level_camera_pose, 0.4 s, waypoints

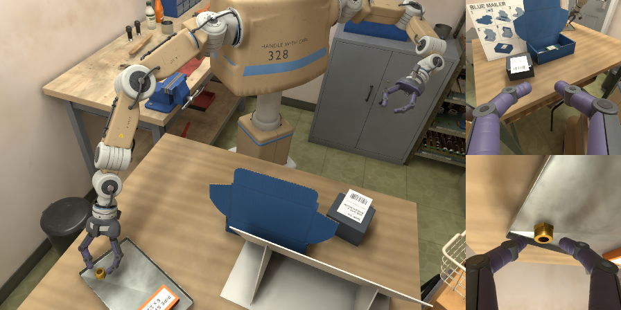R -325 852 461, -12 84 -53, 98 0 -22, 39, tips 0 -28 146, 0 28 146. L 564 633 949, -69 35 -63, -67 0 74, 28, tips 0 22 146, 0 -23 146. Base. Camera 887, 3 68 73, 100 -4 0
R419713365488584447598500478039t500500500i500500500 L641658487431535437433500574028t500500500i500500500 B500500500

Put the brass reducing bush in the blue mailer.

R419716365488584447598500478042t500499500i500502500 L641658487430534437433500574028
